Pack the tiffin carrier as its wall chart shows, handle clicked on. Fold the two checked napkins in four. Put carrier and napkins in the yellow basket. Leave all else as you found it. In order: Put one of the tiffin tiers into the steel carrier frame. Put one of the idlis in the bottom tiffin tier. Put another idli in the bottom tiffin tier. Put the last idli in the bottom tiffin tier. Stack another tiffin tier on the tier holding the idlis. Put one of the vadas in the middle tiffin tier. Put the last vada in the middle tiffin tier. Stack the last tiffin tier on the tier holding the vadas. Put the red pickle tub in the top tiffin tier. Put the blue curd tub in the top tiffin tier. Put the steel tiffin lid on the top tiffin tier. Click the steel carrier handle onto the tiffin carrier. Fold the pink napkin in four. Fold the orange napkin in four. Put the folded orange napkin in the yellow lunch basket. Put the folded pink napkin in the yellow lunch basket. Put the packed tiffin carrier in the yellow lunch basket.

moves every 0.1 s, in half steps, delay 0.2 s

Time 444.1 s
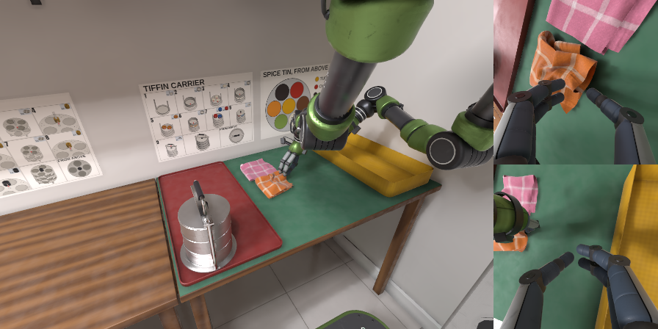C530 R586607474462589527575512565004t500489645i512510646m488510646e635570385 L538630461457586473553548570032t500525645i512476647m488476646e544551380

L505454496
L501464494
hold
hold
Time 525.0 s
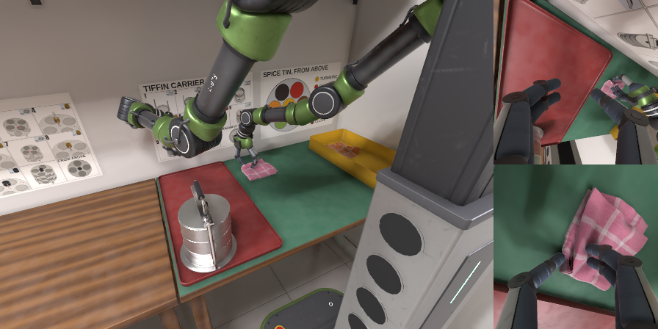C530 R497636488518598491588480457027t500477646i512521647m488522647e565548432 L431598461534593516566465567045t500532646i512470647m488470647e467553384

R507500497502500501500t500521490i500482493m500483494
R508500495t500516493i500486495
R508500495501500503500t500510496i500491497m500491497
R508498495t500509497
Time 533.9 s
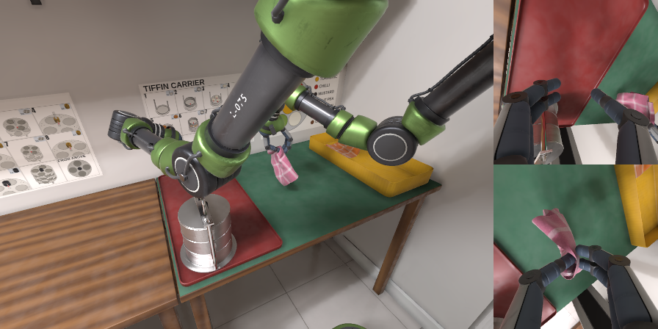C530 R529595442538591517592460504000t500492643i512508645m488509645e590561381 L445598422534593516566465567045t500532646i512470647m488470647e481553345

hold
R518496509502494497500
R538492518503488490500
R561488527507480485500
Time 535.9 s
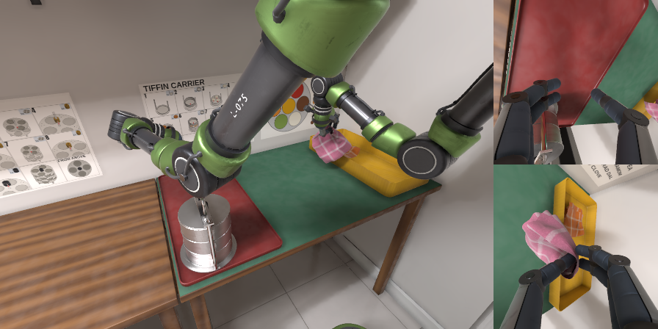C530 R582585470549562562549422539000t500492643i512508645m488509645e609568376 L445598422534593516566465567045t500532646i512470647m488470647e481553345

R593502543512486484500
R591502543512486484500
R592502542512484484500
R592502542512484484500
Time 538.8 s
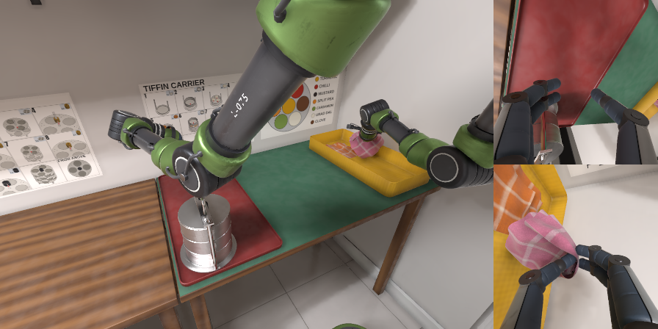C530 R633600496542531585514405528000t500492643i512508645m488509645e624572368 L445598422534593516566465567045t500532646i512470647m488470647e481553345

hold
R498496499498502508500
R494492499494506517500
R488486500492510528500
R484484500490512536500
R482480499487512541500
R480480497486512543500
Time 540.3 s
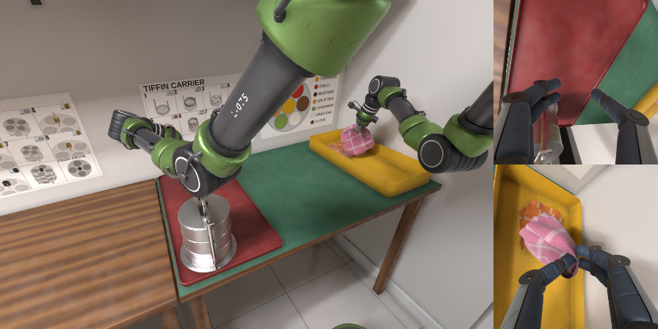C530 R625594496529566570566434535000t500492643i512508645m488509645e625569380 L445598422534593516566465567045t500532646i512470647m488470647e481553345

R490486501486512543500
R491488504487514544500
R493488503489518540500
R493490503493524538500
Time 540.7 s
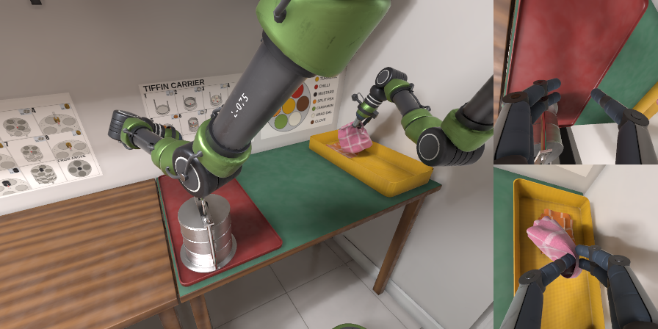C530 R622592496516577562582455534000t500492643i512508645m488509645e627567385 L445598422534593516566465567045t500532646i512470647m488470647e481553345

R496492502495528535500
R496494502499532532500
R498494503499534532500
R498494503500536531500
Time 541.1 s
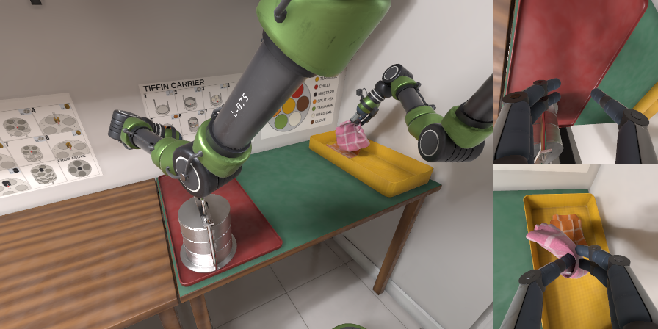C530 R621591497506582557594476525000t500492643i512508645m488509645e629566387 L445598422534593516566465567045t500532646i512470647m488470647e481553345

R500494504500536531500
R500496504500536531500
R501496505500534531500
R503498507500534531500
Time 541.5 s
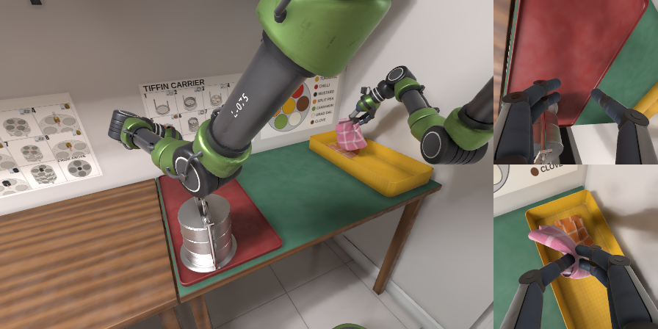C530 R620590497502583555600494505000t500492643i512508645m488509645e630567385 L445598422534593516566465567045t500532646i512470647m488470647e481553345

R504498505500534531500
R506500506500536531500
R506500506500536531500
R506500506500536531500
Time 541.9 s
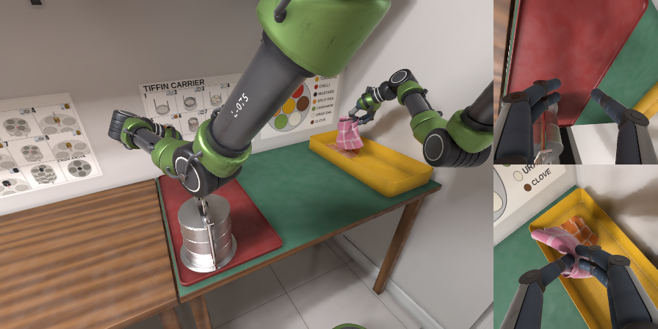C530 R620590499499584555598511485000t500492643i512508645m488509645e630568382 L445598422534593516566465567045t500532646i512470647m488470647e481553345

R506500506500536531500
R506500506500536531500
R506502506500536531500
R506502506500536531500
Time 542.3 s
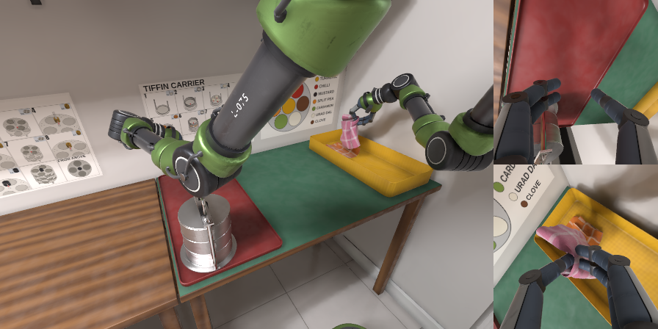C530 R621590500495583555590528466000t500492643i512508645m488509645e630569380 L445598422534593516566465567045t500532646i512470647m488470647e481553345

R506504506503534530500
R506504506505534531500
R508506507509532531500
R509510508515530530500
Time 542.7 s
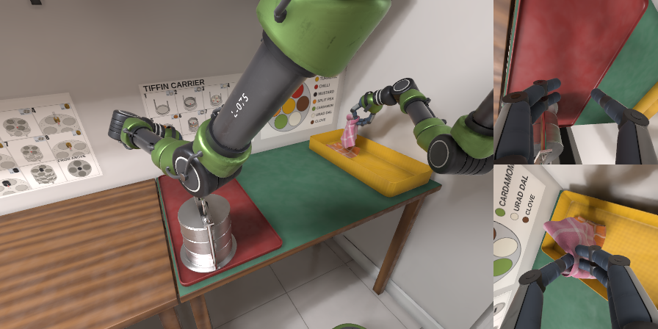C530 R622591501492582556575542449000t500492643i512508645m488508645e630570377 L445598422534593516566465567045t500532646i512470647m488470647e481553345

R510514506519530530500
R512514507522530530500
R512516507522530530500
R512516507521530531500
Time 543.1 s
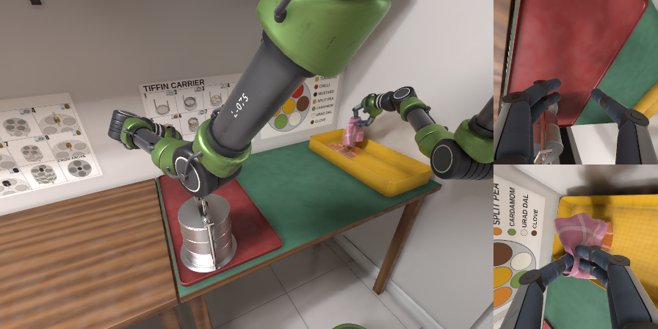C530 R623592503488577563556558440000t500492643i512508645m488508645e629571372 L445598422534593516566465567045t500532646i512470647m488470647e481553345

R512520507521530531500
R512518507521528531500
R513518506518526528500
R513516506518524525500i500488495
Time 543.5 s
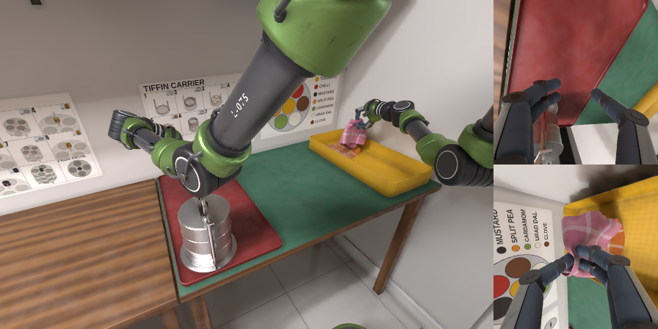C530 R624595505487566574534573441000t500492643i512508645m488508645e628572367 L445598422534593516566465567045t500532646i512470647m488470647e481553345

R511514505515522521500
R510512503512520519500
R508510502508516514500
hold
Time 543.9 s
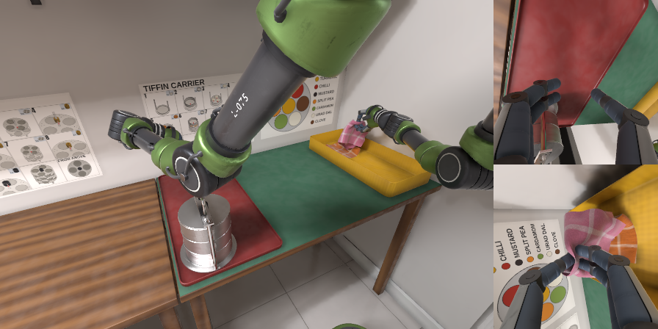C530 R626597507489556582514582445000t500492643i512507645m488508645e628572365 L445598422534593516566465567045t500532646i512470647m488470647e481553345

hold
hold
R501498498
hold
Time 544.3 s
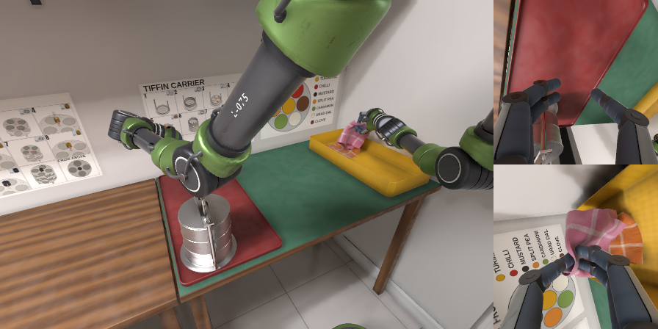C530 R627599507491553584506585447000t500492643i512507645m488508645e628572365 L445598422534593516566465567045t500532646i512470647m488470647e481553345

hold
hold
hold
hold
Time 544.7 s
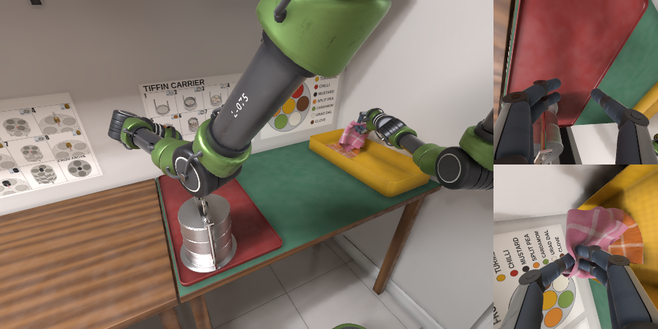C530 R627599507491553584506585447000t500492643i512507645m488508645e628572365 L445598422534593516566465567045t500532646i512470647m488470647e481553345

R502496497
hold
hold
hold
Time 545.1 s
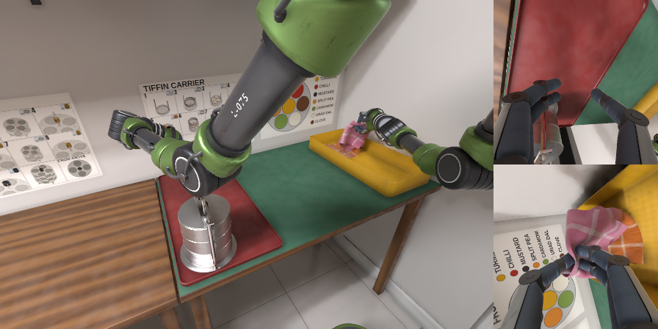C530 R627599507491553584506585447000t500492643i512507645m488508645e627572365 L445598422534593516566465567045t500532646i512470647m488470647e481553345

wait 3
R501494505
R499492513502498501500
R497488524
R497486531502496501500
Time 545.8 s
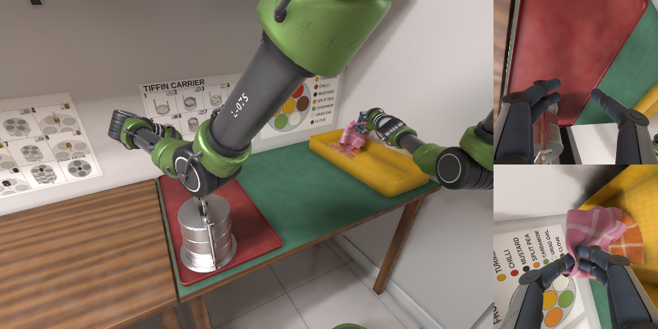C530 R627598507491553584506585447000t500492643i512507645m488508645e628572365 L445598422534593516566465567045t500532646i512470647m488470647e481553345

R498484534502496501500
R497484536502496501500
R497488536503496499500
R494492536
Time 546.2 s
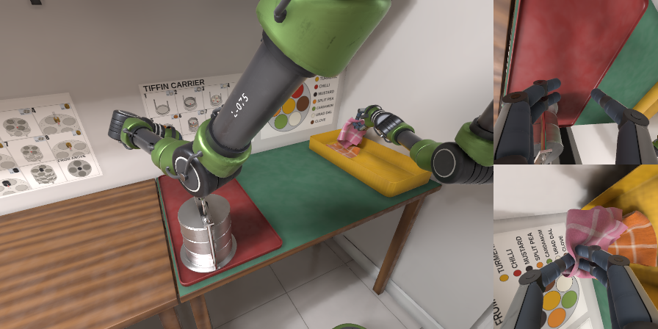C530 R626596513489552585506585448000t500492643i512507645m488508645e628571370 L445598422534593516566465567045t500532646i512470647m488470647e481553345

R494498536
R492502537502498501500
R493508535502498501500
R493514531502498501500
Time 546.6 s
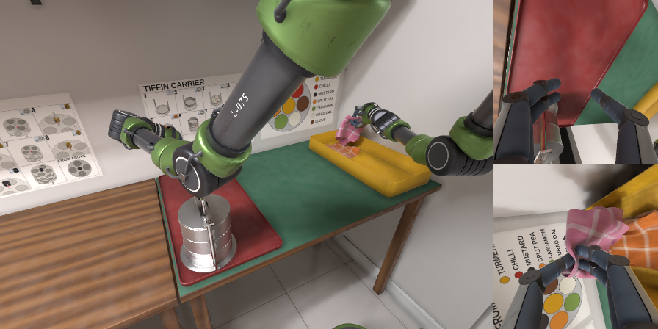C530 R625595519488551585507586449000t500492643i512507645m488508645e628570376 L445598422534593516566465567045t500532646i512470647m488470647e481553345

R496522518502498501500
R498526503
R500530488
R502530478
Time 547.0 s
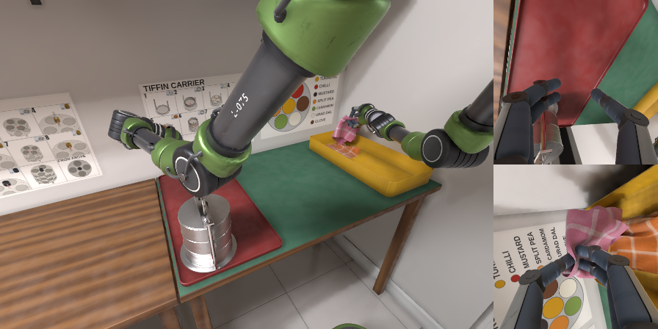C530 R624598524487550585507586450000t500492643i512507645m488508645e628568382 L445598422534593516566465567045t500532646i512470647m488470647e481553345

R503528472
R503526469
R505524465498502499500
R503520464497502498500
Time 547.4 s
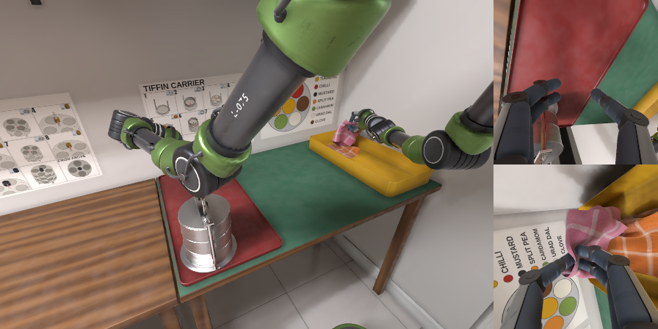C530 R624603521487550586507587450000t500492643i512507645m488508645e628568381 L445598422534593516566465567045t500532646i512470647m488470647e481553345

R504516463496502500500
R504514463496502500500
R505510468
R503508476
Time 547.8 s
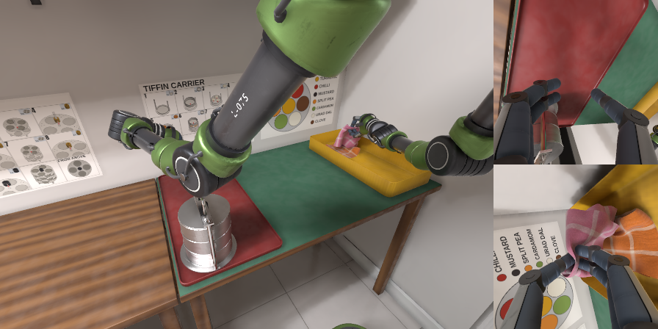C530 R624607515488552585507586449000t500492643i512507645m488508645e628570376 L445598422534593516566465567045t500532646i512470647m488470647e481553345

hold
hold
hold
R502498497
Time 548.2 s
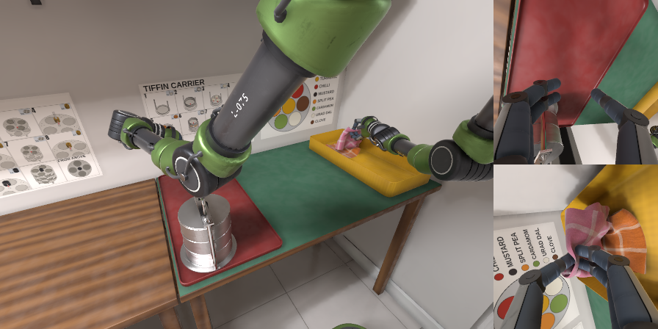C530 R625609512488553584507585448000t500492643i512507645m488508645e628571372 L445598422534593516566465567045t500532646i512470647m488470647e481553345

hold
hold
R501498498
hold
hold
